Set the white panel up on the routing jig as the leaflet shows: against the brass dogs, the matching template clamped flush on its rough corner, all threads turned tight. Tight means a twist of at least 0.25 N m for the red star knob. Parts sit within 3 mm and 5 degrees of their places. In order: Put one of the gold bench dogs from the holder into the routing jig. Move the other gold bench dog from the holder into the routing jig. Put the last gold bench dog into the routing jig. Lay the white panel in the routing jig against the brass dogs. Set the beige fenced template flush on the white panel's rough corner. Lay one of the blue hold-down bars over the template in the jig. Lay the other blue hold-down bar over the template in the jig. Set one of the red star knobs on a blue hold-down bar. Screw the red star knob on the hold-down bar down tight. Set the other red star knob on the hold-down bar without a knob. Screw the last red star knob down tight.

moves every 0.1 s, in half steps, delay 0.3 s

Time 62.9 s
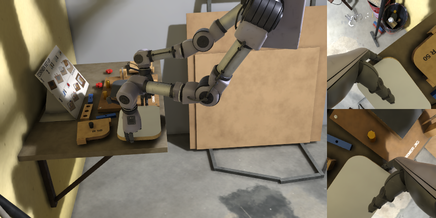C530 R467702625503561421499579561096t515488623i527611622m505614624r489540566l473538559e542627622 L455702570495562579498421562096t515512623i526393624m505391625r489460566l473462559e538646535

R495430468i498479506m500473503 L502428529m500520502
R495430468i498479506m500472503 L505430529513500497500i498516504m500520502
R494436469487494503500i498479506 L505436529m500521502
R495456471i498478505m500472502 L504456528
R494476469484494502500m500472502 L504474528
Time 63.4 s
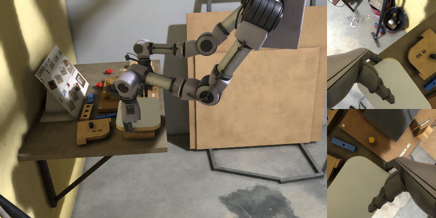C530 R468687625503562422499578562096t515488623i526609623m505612624r489540566l473538559e544630620 L455687569495562578497422562096t515512623i526394624m505392625r489460566l473462559e538645537

R495492468i498479505m500473502
L503496530
Rm500473502 L503498530
R495500468 Lm500521501
R495498468 L506500531514500499500 B501499500
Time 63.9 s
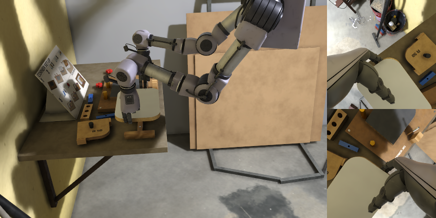C530 R467679625504562421498579562096t515488623i526606624m505608625r489540566l473538559e544630620 L455679569494562578497422562096t515512623i526395624m505393625r489460566l473462559e537645538

B503495500
B508488500
L503498533 B514479500
B519469500
B524461500
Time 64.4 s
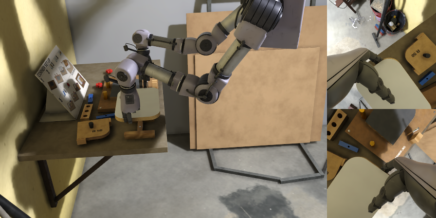C530 R467679627504562421498579562096t515488623i526605624m505607625r489540566l473538559e543630622 L454679571494562578497422562096t515512623i526395624m505394625r489460566l473462559e537645540

Lm500521502 B528455500
Li499514503 B532449500
B534446500
Li499513503 B537443500
Li499512503 B537442500
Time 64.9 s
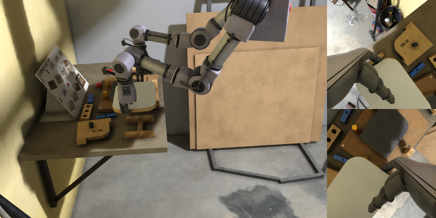C530 R460678652504562421498579562096t515488623i526605624m505607625r489540566l473538559e537630646 L448679595494562578497422562096t515512623i526395624m505394625r489460566l473462559e531645564

R494500466 B537442500
Li499511503 B537442500
Lm500521502 B535445500
Li499510502 B532449500
B529454500
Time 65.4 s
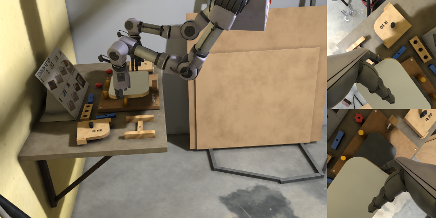C530 R451679686504562421498579562096t515488623i526605624m505607625r489540566l473538559e527630681 L438679630494562578497422562096t515512623i526395624m505393625r489460566l473462559e521645598

Li499509502 B524462500
B519469500
Li499508502 B514478500
Ri498481504 Li499508502 B509487500
hold
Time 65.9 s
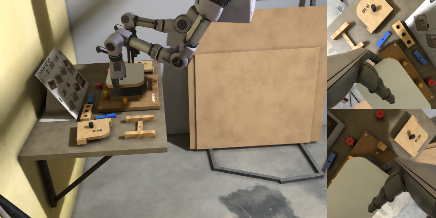C530 R444678712504562421498579562096t515488623i526605624m505607625r489540566l473538559e520630706 L431679656494562578497422562096t515512623i526394624m505393625r489460566l473462559e514645624

Li499508502m500523502
Ri498482504 Li499507502
hold
Lm500524503
Li499507502m500525503
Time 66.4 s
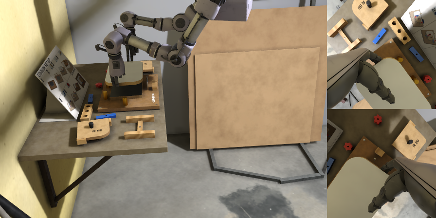C530 R443679715504562421498579562096t515488623i526605625m505606625r489540566l473538559e519630710 L430679659494562578497422562096t515512623i526393624m505392625r489460566l473462559e513645628

Ri498483504
Lm500526502
Li499507502m500527502
hold
Lm500528502
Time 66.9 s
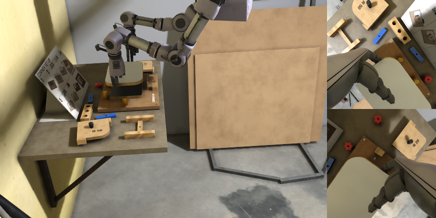C530 R443679716504562421498579562096t515488623i526605625m505606625r489540566l473538559e519630710 L430679659494562578497422562096t515512623i526392623m505391625r489460566l473462559e513645628

hold
Rm500475502 Lm500529502
Ri498484504
Lm500530502
Lm500530501
R498508468487498500500 L504508528515500496500
R500520467488498497500m500475501 L504520528512502493500i499506502m500531501
R501536469 L505538526512502493500
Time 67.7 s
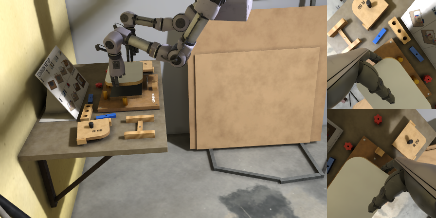C530 R443679716504562421498579562096t515488623i526605624m505607625r489540566l473538559e519630710 L430679659494562578497422562096t515512623i526392624m505392625r489460566l473462559e513645628

R499552470487498500500 L504552525514500495500m500531501
R498562468 L506560524
R495562468 L504560522m500531501
R495548471i498485504 L502548526i500505501
R495534471 L502534526m500531501
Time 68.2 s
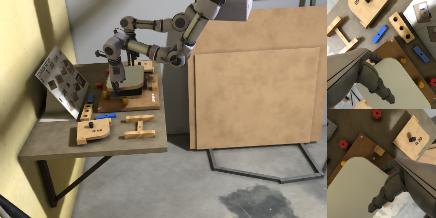C530 R444689715506561421501579561096t515488623i526605625m505605625r489540566l473538559e518629711 L430689659497562578495422562096t515512623i526393624m505392625r489460566l473462559e512645626

R494524469i499486504 L501522524
R493518468m500478501 L500518523i500504501m500531501
R494512466i499487503 L498512524i500503501
R494510466i499488503m500479502 L500508523
R495510468 L501508524i500502500
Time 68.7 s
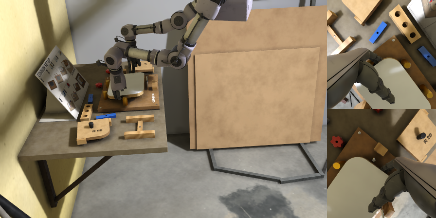C530 R443698715506561421500579561096t515488623i526604625m505604625r489540566l473538559e516627713 L430698658497562579495421561096t515512623i526394624m505393625r489460566l473462559e512646624

R494512469i499488503m500480502 L502510526
R495510471 L502510526
Ri499488503 Li500501500
Ri499489503 L504502528m500528501
Rm500480501 Li500498499
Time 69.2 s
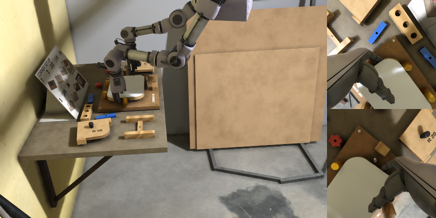C530 R443701715506561421500579561096t515488623i526604625m505605626r489540566l473538559e515625714 L430701657497562579495421562096t515512623i526395624m505395625r489460566l473462559e512645624

Li500500499m500526501
R499502476i499490503 L504502522t500497501m500507501
R499502486m500481501 L503500510t500493501i500501500m500502500
R500502497 L503502500t500490501m500501500
R501500504i499493502m500484501 L501502489t500490501
R501498514i500497501m500488500 L501502482t500490500m500502501
R500498520i500501500m500493500 L500502474t500490500
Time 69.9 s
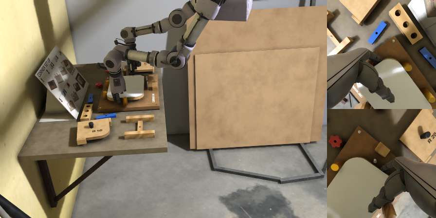C530 R443701716506560420500580560096t515488623i525601626m505602626r489540566l473538559e514624715 L429701657497560580495420560096t515507624i526395624m505394624r489460566l473462559e512646623

R500496523i501506498m500499500 L499498476t500490499
R501492517497500500500i501508498m500512500 L498492481t500490500
R500478513i501508498m500515499 L500478487t500490500
R501462507m500512499 L501462494t500491500
R506464505503498500500m500506499 L498464494499504498500t500493500
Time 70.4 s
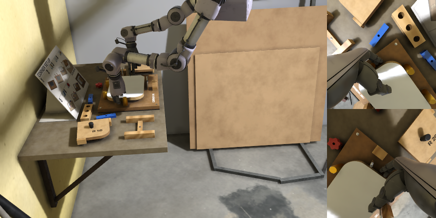C530 R443700720506557418499582557091t515488623i525598627m505591627r489540566l473538559e513622719 L429701652497558582494418557078t515491624i525400626m505396625r489460566l473462559e512647618

R513476507506492501500 L495482491497510500500
R528482516513482500500 L488496479490522500500
R548476529521468501500 L481500466483538501500t500498500
R565468538528458506500 L476500456480550503500t500499500
R579462543533452510500 L474502450476556506500
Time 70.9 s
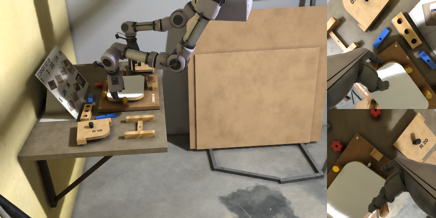C530 R445693722509560420496580560096t515488623i526605624m505606626r489540566l473538559e518629717 L429694649501559581497419559066t515479624i525400626m505396625r489460566l473462559e509646617

R587462544535448513500 L475504448475560510500t500499500
R588460545535446516500 L474502447474562512500
R587462547532446518500 L477502447475560514500
R590462547529446521500 L478504449478560517500t500499499i500499499m500503500
R594462549527446525500 L478506449480562520500t501485496i500506502m500511501r500499498l500500498
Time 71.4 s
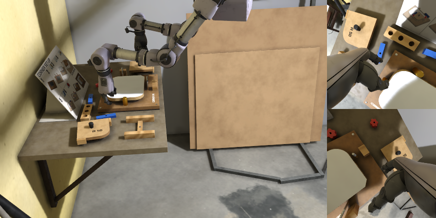C530 R466684735529583452459556572096t515488623i526605624m505606626r489540566l473538559e536643708 L423695635535576555536435567065t515478624i525400626m505396625r489460566l473462559e498639617

R592464550524446527500 L479504450483560521500t500501500i500499499m500503500r500500501l500500501
R593464552523446530500 L480504448486562524500t500504501i500500498m500503499r500500501l500500501
R593464552520446532500 L481504446490562526500i500502498m500503499
R587466547515450532500 L483506445492562526500i499507499m500508500
R578468545511456530500 L483504445494562528500i499509500m500510500
